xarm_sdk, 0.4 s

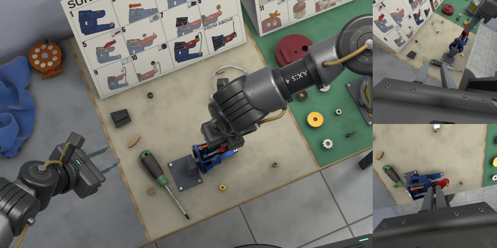R 460 -13 155, 1 -1 -100, 2 -100 1, 7. L 504 247 213, 24 -66 -71, -94 -34 0, 30. Base. Camera 152 192 1372, 29 -10 -95, -36 -93 -1
right.set_servo_cartesian([459.8, -13.0, 154.9, 179.6, -0.5, 1.0])
right.set_gripper_position(56)
left.set_servo_cartesian([504.0, 247.2, 213.0, -179.6, -44.8, -70.2])
left.set_gripper_position(231)
base.move(0.0, 0.0, 0.0)

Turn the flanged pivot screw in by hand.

right.set_servo_cartesian([459.4, -11.7, 153.7, 180.2, 0.0, -55.8])
right.set_gripper_position(1)
left.set_servo_cartesian([503.7, 247.6, 213.0, -179.6, -44.8, -70.2])
base.move(-0.1, 0.0, 0.0)
